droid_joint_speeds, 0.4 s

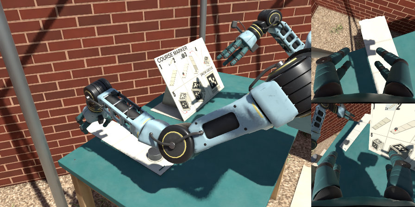R joints 28 42 -12 132 -103 84 -72, 440 -106 264, 37 67 -64, 66 -68 -33, 112, tips 19 -66 131, 19 66 131, -19 66 131, -19 -66 131. L joints 43 28 -8 64 36 -73 74, 679 386 91, 56 -9 -82, -16 -99 0, 58, tips 19 37 131, 19 -38 131, -19 -37 131, -19 37 131. Torso joints 682. Base. Camera -58 721 578, 66 -58 -47, -68 -73 -5

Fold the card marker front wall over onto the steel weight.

[-0.01, 0.01, 0.02, 0.02, 0.01, 0.00, 0.00, 0.00, 0.000, 0.000, 0.000, 0.000, 0.000, 0.000, 0.000, 0.000, 0.000, 0.000, 0.000, 0.000, -0.02, 0.01, 0.00, 0.04, 0.00, -0.01, 0.01, 0.48, 0.000, 0.000, 0.000, 0.000, 0.000, 0.000, 0.000, 0.000, 0.000, 0.000, 0.000, 0.000, 0.000, 0.153, 0.165, -0.184]
